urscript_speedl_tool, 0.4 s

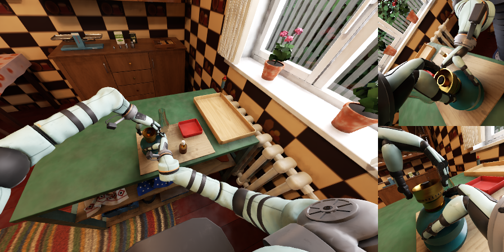R -154 513 361, -80 40 44, 44 -10 89, 81, tips 12 -16 101, 18 89 104, 3 89 105. L -160 457 362, 0 100 0, -99 0 -11, 62, tips 13 -1 104, 18 -76 105, 3 -77 105. Base. Camera 1326, 4 74 67, 100 -5 0

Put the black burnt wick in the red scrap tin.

speedl(in_tool([0.000, 0.001, 0.000, 0.00, 0.00, 0.00]), a=5) # right
rq_move(10) # right
set_thumb([0.007, 0.000, 0.003]) # right
set_index([0.000, 0.000, 0.000]) # right
set_middle([-0.001, 0.000, 0.002]) # right
speedl(in_tool([-0.001, -0.002, -0.001, 0.00, 0.00, 0.10]), a=5) # left
rq_move(133) # left
set_thumb([0.000, -0.011, 0.000]) # left
set_index([0.000, 0.003, 0.000]) # left
set_middle([0.000, 0.013, 0.000]) # left
set_base([0.000, 0.000, 0.000])
